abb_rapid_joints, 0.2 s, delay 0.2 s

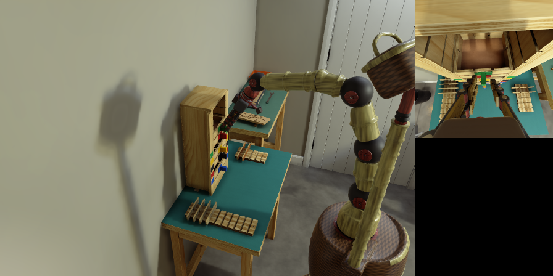R joints 1 8 6 92 13 46 -24, 698 33 374, 47 15 -87, 28 -96 -1, 34. Torso joints 70. Base. Camera -131 1192 1268, 53 -64 -56, -78 -62 -3
MoveAbsJ [1.0,7.8,5.9,92.2,12.5,46.2,-23.7], vmax, fine, tool0;
g_MoveTo 33.6;
Set_torso [70.1];
Set_base [0.0,0.0,0.0];

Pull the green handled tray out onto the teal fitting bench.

MoveAbsJ [0.6,8.7,6.6,92.2,12.6,44.5,-23.8], vmax, fine, tool0;
g_MoveTo 0.0;
Set_base [-0.2,0.2,0.0];
